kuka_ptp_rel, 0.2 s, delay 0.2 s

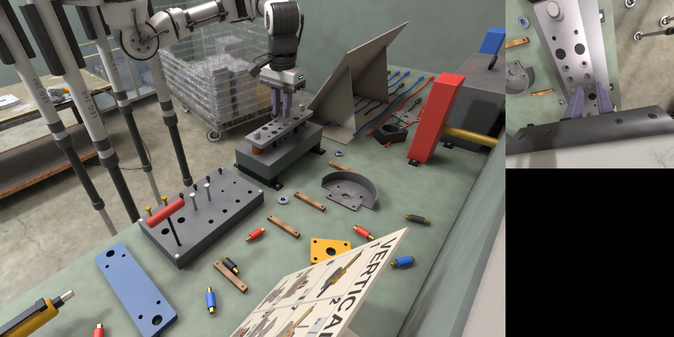R joints -62 98 86 114 81 91 52, 684 36 988, -1 0 -100, -97 25 1, 23. Torso joints 669. Base. Camera 966 -596 1343, -41 67 -62, 87 48 -5

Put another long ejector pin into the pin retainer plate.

PTP_REL {A1 4.70, A2 0.87, A3 -0.09, A4 1.27, A5 -0.89, A6 -0.61, A7 -5.97}
